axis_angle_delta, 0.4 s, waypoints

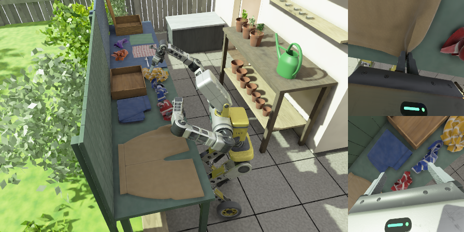R 507 -422 1144, 40 -14 -91, -34 -94 0, 110. L 325 -90 859, 0 1 -100, 20 -98 -1, 6. Base. Camera 323 1229 2112, 2 -75 -66, -100 0 -3

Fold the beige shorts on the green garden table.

right position: 0.0 0.0 0.0
left position: 0.4 2.2 4.1; rotation: 0.01 0.00 -1.00 5.5; gripper: 0.7
base: 0.0 0.0 0.0
